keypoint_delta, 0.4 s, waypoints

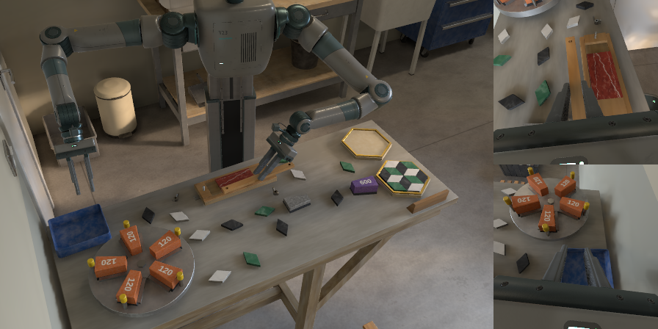R -533 1172 1140, 21 77 -61, -94 0 -34, 36. L 64 1290 1344, -59 74 -32, -48 0 88, 25. Base. Camera 2235, 1 68 74, 100 -1 0

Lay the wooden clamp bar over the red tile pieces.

R500500500500500500500501500 L416516538501498496489498513 B500500500
